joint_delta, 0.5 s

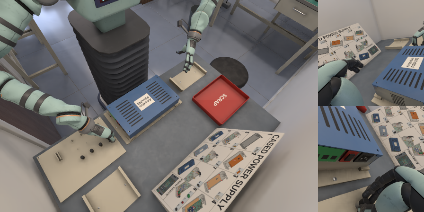R joints 18 69 -45 101 67 -30 11, 430 -332 24, 7 2 -100, 86 51 7, 10, tips 13 27 105, 18 50 106, 3 50 105. L joints 72 74 -101 125 -1 -12 117, 378 122 153, -12 -49 -86, -84 52 -18, 81, tips 13 31 88, 18 -110 90, 3 -111 91. Torso joints 321. Base. Camera 699 -352 731, -31 37 -88, 65 75 8

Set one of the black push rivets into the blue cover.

R505536515543515475532490t501511497i500492497m500497499 L499500500501500500500500t500500500i500500500m500500500 B500500500
